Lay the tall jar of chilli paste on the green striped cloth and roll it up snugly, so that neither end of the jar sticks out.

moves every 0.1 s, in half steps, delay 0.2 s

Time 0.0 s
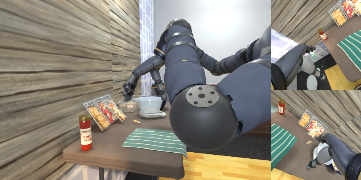C507 R542512492500600500404500528096t515488623i521606624m504606625r487607622l472604602e631501512 L508523383500600500596500472096t515512623i521394624m504394625r487393622l472396602e525519309

hold
B500500494
B500500479
R501500501 B500500461
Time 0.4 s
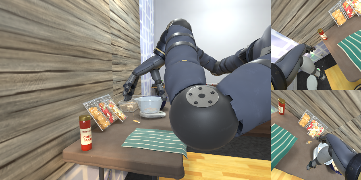C507 R542512492500600500404500528096t515488623i521606624m504606625r487607622l472604602e631501512 L508523383500600500596500472096t515512623i521394624m504394625r487393622l472396602e525519309

R504500504 B500500450
L503498506 B500500450
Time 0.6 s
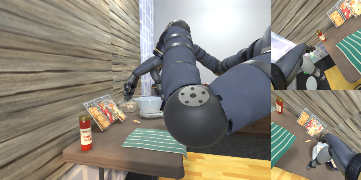C507 R547512495500600500405500532096t515488623i521606624m504606625r487607622l472604602e635501512 L509523388500600500595500468096t515512623i521394624m504394625r487393622l472396602e523519312

L501500501 B500500461
B500500480
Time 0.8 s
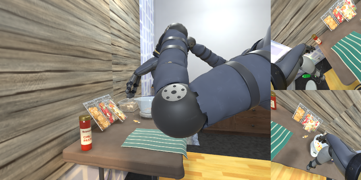C507 R557512503500600500408500540096t515488623i521606624m504606625r487607622l472604602e646501512 L511523398500600500592500461096t515512623i521394624m504394625r487393622l472396602e519519320

hold
R496500496 L497500494
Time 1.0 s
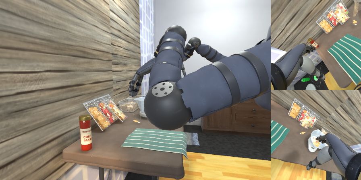C507 R565512507500600500411500545096t515488623i521606624m504606625r487607622l472604602e655501511 L513523405500600499590500456096t515512623i521394624m504394625r487393622l472396602e516519328

hold
hold
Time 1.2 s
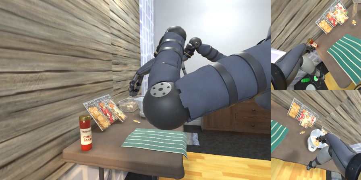C507 R565512506500600500411500545096t515488623i521606624m504606625r487607622l472604602e657501510 L512523405500600500590500456096t515512623i521394624m504394625r487393622l472396602e515519330

hold
hold
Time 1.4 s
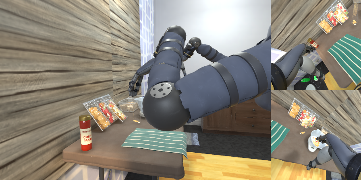C507 R564512506500600500411500545096t515488623i521606624m504606625r487607622l472604602e656501511 L512523404500600500590500456096t515512623i521394624m504394625r487393622l472396602e515519329

L492504497506498500500t500499500i500501500m500502500r500502500l500501501
L482510495513496499500t500497501i500502501m500501500r500505500l500503502e502502463
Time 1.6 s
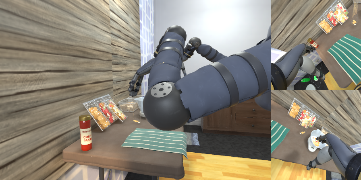C507 R564512506500600500411500545096t515488623i521606624m504606625r487607622l472604602e656501511 L512523404500600500590500456096t515512623i521394624m504394625r487393622l472396602e515519329

L468516492521494497500t500484504i500509503m500507501e505502441
L455522490529490496500t500494501i500504501m500501500e515518427
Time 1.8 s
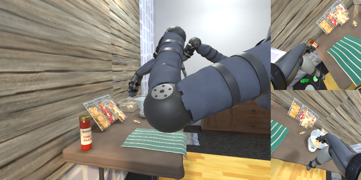C507 R564512506500600500411500545096t515488623i521606624m504606625r487607622l472604602e656501511 L511524404500600503590501457096t515511623i521395624m504395625r488395622l472396603e516519328

L448526485533488494500t500489502i500507501m500502500
L445528485536488494500t500486501i500507501m500502500
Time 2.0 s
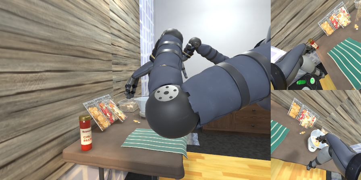C507 R564512506500600500410500545096t515488623i521606624m504606625r487607622l472604602e656501511 L507525404501599512591504459089t515503626i521400626m504398626r488398622l472398604e516520321

L447528486537488496500t500506499i500497499m500501500
L447528486537488496500i500494499
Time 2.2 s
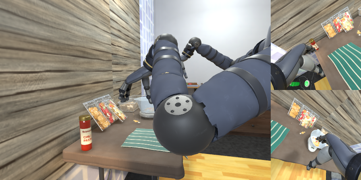C507 R564512506500600500410500545096t515488623i521606624m504606625r487607622l472604602e656501511 L501528403503597524593507464083t515499626i521404626m504398626r488398622l472399604e519523313

L447530486534488496500
L445532488534488496500
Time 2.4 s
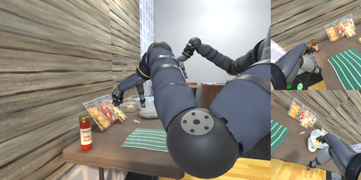C507 R564512506500600500411500545096t515488623i521606624m504606625r487607622l472604602e656501511 L495531402503593538595510469084t515500626i521403626m504399626r488398622l472399604e523527306

L447530489537488496500
L447530489537488496500
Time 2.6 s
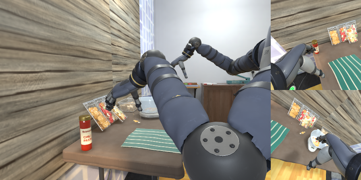C507 R564512506500600500411500545096t515488623i521606624m504606625r487607622l472604602e656501511 L489535401502587550596512475093t515507625i521399626m504399626r488398622l472399604e527530300

L448532488537488496500
L448532488536488494500
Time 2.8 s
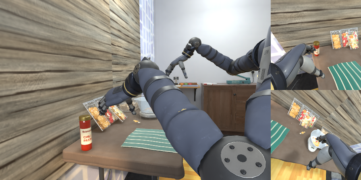C507 R564512506500600500411500545096t515488623i521606624m504606625r487607622l472604602e656501511 L483538400501579561597513481094t515508624i521399626m504399626r488398622l472399604e532534296

L447532489536488494500
L447532489537488496500
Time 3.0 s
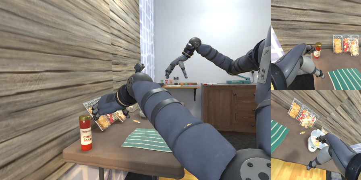C507 R564512506500600500411500545096t515488623i521606624m504606625r487607622l472604602e656501511 L477541399500570572598513487094t515508624i521399626m504399626r488398622l472399604e536537293

L448532488537488496500
L450532489534486496500
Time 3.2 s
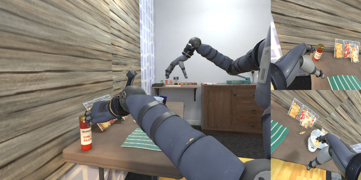C507 R564512506500600500411500545096t515488623i521606624m504606625r487607622l472604602e656501511 L471544398498559581599513493094t515508624i521399626m504399626r488398622l472399604e539540293

L448532491534486496500
L448532493536488494500
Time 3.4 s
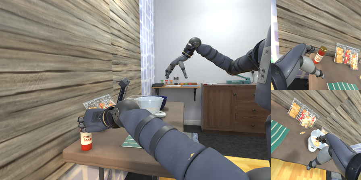C507 R564512506500600500411500545096t515488623i521606624m504606625r487607622l472604602e656501511 L465547397495547588599512499094t515508624i521399626m504399626r488398622l472399604e542544294

L452534495534486496500
L459534500533484497500
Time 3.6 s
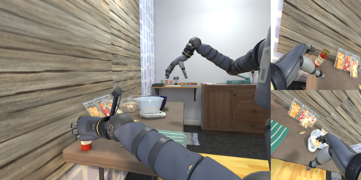C507 R564512506500600500411500545096t515488623i521606624m504606625r487607622l472604602e656501511 L459550396491535593599510506094t515508624i521399626m504399626r488398622l472399604e544547296

L474534513530480497500
L487534528526476498500
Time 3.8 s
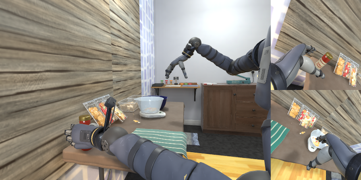C507 R564512506500600500411500545096t515488623i521606624m504606625r487607622l472604602e656501511 L454553396487523596599507512094t515508624i521399626m504399626r488398622l472399604e544548299

L501538537521472500500
L508538539518470499500
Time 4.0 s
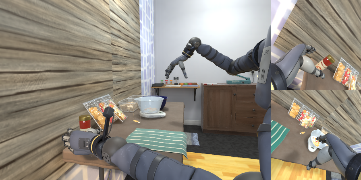C507 R564512506500600500411500545096t515488623i521606624m504606625r487607622l472604602e656501511 L451557398480513597598504520094t515508624i521399626m504399626r488398622l472399604e547553305

L509530530513476499500
L506518522507484499500
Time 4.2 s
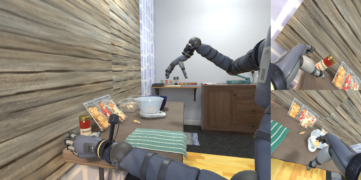C507 R564512506500600500411500545096t515488623i521606624m504606625r487607622l472604602e656501511 L451560402469505595595503530094t515508624i521399626m504399626r488398622l472399604e554561318

L504510510504492499500
hold
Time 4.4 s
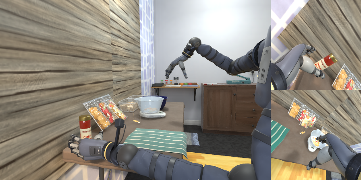C507 R564512506500600500411500545096t515488623i521606624m504606625r487607622l472604602e656501511 L452563405462501593593501538094t515508624i521399626m504399626r488398622l472399604e561565330

hold
hold
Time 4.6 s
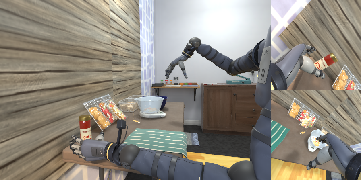C507 R564512506500600500411500545096t515488623i521606624m504606625r487607622l472604602e656501511 L452564406460500592592500540094t515508624i521399626m504399626r488398622l472399604e564566335

L495498510t500496500i500504500m500504500r500504500l500503502
L491498519r500505500
L486500535t500496500i500504500m500504500r500505500l500503502
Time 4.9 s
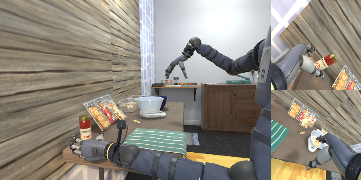C507 R564512506500600500411500545096t515488623i521606624m504606625r487607622l472604602e656501511 L452564406460500592592500540094t515508624i521399626m504399626r488398622l472399604e564566335

L481500544t500496500i500503500m500504500r500505500
L478500550t500496500i500504500m500505500r500505500l501503501
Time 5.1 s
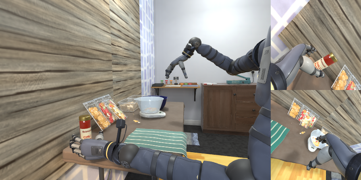C507 R564512506500600500411500545096t515488623i521606624m504606625r487607622l472604602e656501511 L451564408460500592592500540087t515504625i521403626m504402626r488402622l472401605e562565337

L479498549t500496500m500505500r500505500l500505502
L483498540t500496500i500503500m500505500r500505500l500506502
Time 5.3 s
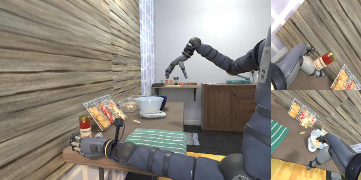C507 R564512506500600500411500545096t515488623i521606624m504606625r487607622l472604602e656501511 L449564413460500592592500540083t515502625i521405626m504404626r488405622l472403606e560563341

L487500531t500496500i500503500m500505500r500505500l500506501
L492502518t500496500i500503500m500505500r500505500
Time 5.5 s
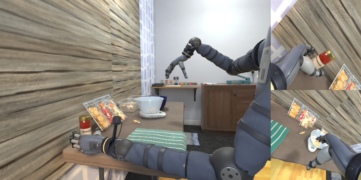C507 R564512506500600500411500545096t515488623i521606624m504606625r487607622l472604602e656501511 L446564418460500592592500540077t515499625i521407626m504407626r488408622l473408608e557561345

L497500508t500496500i500503500m500505500r500505500l499500499
Lt500496500i500503500m500505500r500505500l499498499
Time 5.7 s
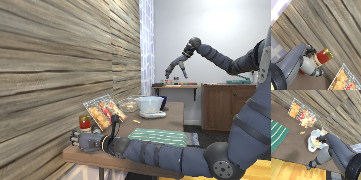C507 R564512506500600500411500545096t515488623i521606624m504606625r487607622l472604602e656501511 L445564422460500592592500540072t515497625i521409626m504410626r488411621l473414610e555559348

Lt500496500i500503500m500505500r500505500l499497498
Lt500496500i500503500m500505500r500505500l499497498
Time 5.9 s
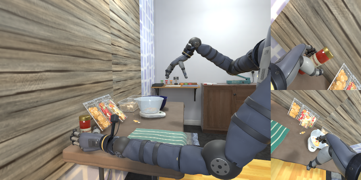C507 R564512506500600500411500545096t515488623i521606624m504606625r487607622l472604602e656501511 L444564423460500592592500540067t515494625i521411626m504414626r488414621l474417611e554559349

Lt500496500i500503500m500505500r500505500l499492498
Lt500496500i500504500m500505500r500505500
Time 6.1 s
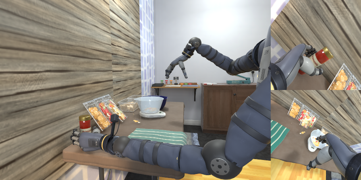C507 R564512506500600500411500545096t515488623i521606624m504606625r487607622l472604602e656501511 L444564423460500592592500540062t515492625i521413626m504417626r488418622l474418611e554559349

Lt500496500m500505500r500505500
Lt500496500i500504500m500506500r499500500
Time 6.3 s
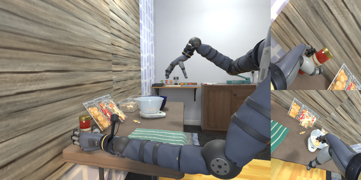C507 R564512506500600500411500545096t515488623i521606624m504606625r487607622l472604602e656501511 L444564423460500592592500540057t515490625i521415626m504420626r488421622l473416611e554559349

Lt500496500i500504500m500506500r500499500
Lt500496500i500505500m500500499
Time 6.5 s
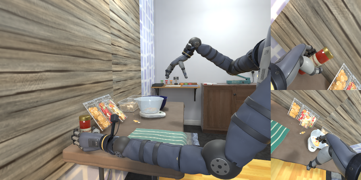C507 R564512506500600500411500545096t515488623i521606624m504606625r487607622l472604602e656501511 L444564423460500592592500540052t515487625i521417626m504423626r488423622l473410609e554559349

Lt500501500i500505500
Li500506500
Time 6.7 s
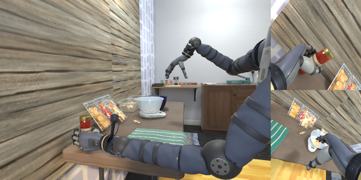C507 R564512506500600500411500545096t515488623i521606624m504606625r487607622l472604602e656501511 L444564423460500592592500540048t515485625i521420626m504425626r487423622l472410609e554559349

Li500506500
Lt500499499i500501499
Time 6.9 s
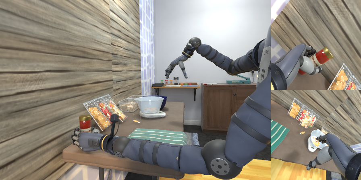C507 R564512506500600500411500545096t515488623i521606624m504606625r487607622l472604602e656501511 L444564423460500592592500540046t515484625i521423626m504424625r488422622l472410609e554559349

Lt501487498i500506499m500503500r500502500
Lt502475495i500512497m500506499r500503500l500501500
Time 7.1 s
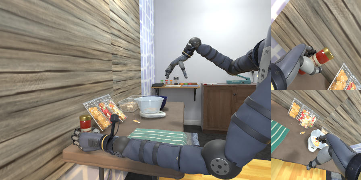C507 R564512506500600500411500545096t515488623i521606624m504606625r487607622l472604602e656501511 L444564423460500592592500540046t515486625i521426626m504424625r488422622l472410609e554559349

Lt502469492i500517496m500508498r500504499
Lm500509498r500505499l500501500
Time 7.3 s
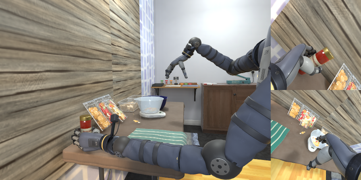C507 R564512506500600500411500545096t515488623i521606624m504606625r487607622l472604602e656501511 L444564423460500592592500540044t515484624i521425625m504424625r488422622l472410609e554559349

Lt502471492i499519495m500510497l500502501
L500498497
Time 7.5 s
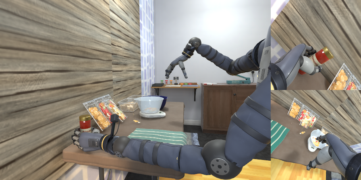C507 R564512506500600500411500545096t515488623i521606624m504606625r487607622l472604602e656501511 L444564423460500592592500540041t516481624i521426625m504425625r488423621l473411609e554559349

L502490496
L505480493t502470492l500499500
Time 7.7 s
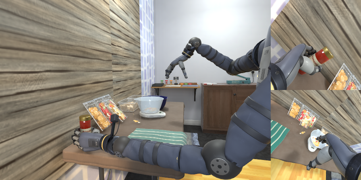C507 R564512506500600500411500545096t515488623i521606624m504606625r487607622l472604602e656501511 L444564423460500592592500540040t516481624i521426625m504425625r487424621l472412610e554559349

L509464489499500501500
L516456488494502500500
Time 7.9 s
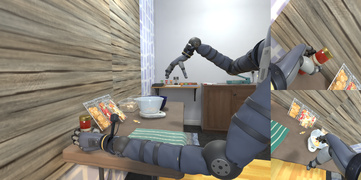C507 R564512506500600500411500545096t515488623i521606624m504606625r487607622l472604602e656501511 L444563422460500592592500540040t515481624i520426625m504425625r487424621l472413610e554559349

L530462494487504501500e530514500
L545476502479506500500e533516492
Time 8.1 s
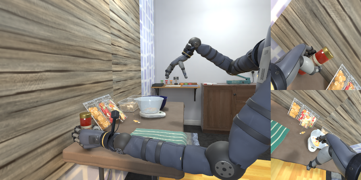C507 R564512506500600500411500545096t515488623i521606624m504606625r487607622l472604602e656501511 L446559421460501592592501540040t515482624i520426625m504426625r487424621l472412610e557560349

L553488508473508500500e533516486
L562494514469510501500e526516479
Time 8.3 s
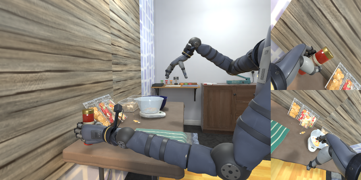C507 R564512506500600500411500545096t515488623i521606624m504606625r487607622l472604602e656501511 L450556421462507592593503538040t515482624i520426625m504426625r487424621l472412610e560562350

L564498517466512501500e517514468
L566498518466512501500e505510461
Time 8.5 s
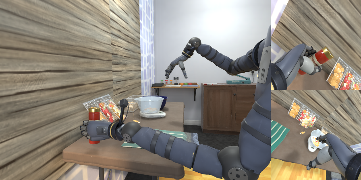C507 R564512506500600500411500545096t515488623i521606624m504606625r487607622l472604602e656501511 L456556422465518592594507534040t515482624i520426625m504426625r487424621l472412610e564563348

L566498518467512500500e493506457
L564498517466512499500e482500454
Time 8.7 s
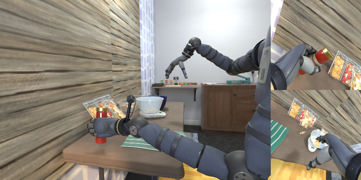C507 R564512506500600500411500545096t515488623i521606624m504606625r487607622l472604602e656501511 L463556424469530590595511529040t515482624i520426625m504426625r487424621l472412610e566565345

L564500520465512500500e471494456
L564500520466512501500e462490459
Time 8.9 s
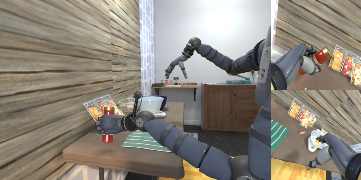C507 R564512506500600500411500545096t515488623i521606624m504606625r487607622l472604602e656501511 L471556426473541587596514524040t515482624i520427625m504426625r487424621l472412610e566566341

L564500520466512501500e455484465
L564498520465512500500e451480477
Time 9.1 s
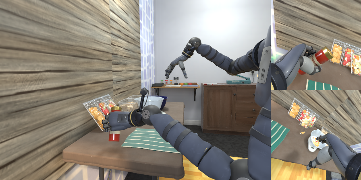C507 R564512506500600500411500545096t515488623i521606624m504606625r487607622l472604602e656501511 L478557428476553581597517518040t515482624i520427625m504426625r487424621l472412610e564565336

L564500520466512499500e462482497
L566500521466512499500e464482508
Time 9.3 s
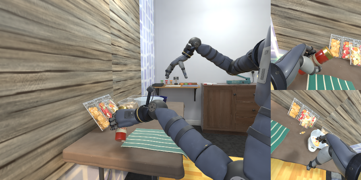C507 R564512506500600500411500545096t515488623i521606624m504606625r487607622l472604602e656501511 L485558430479563575597519511040t515482624i520427625m504426625r487424621l472412610e559564333

L566504521465512500500e461478514
L566508521465512500500e460474518
